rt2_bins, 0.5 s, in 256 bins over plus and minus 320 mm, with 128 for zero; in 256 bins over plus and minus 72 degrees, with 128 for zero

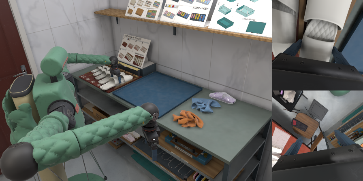R 491 -552 275, 0 0 -100, 0 100 0, 110. L 495 674 55, -1 0 -100, 49 -87 0, 101. Base. Camera 296 -1325 1043, 17 86 -49, 97 -23 -8

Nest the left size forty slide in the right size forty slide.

0 128 128 128 128 128 128 0 135 132 127 128 128 128 0 128 128 128
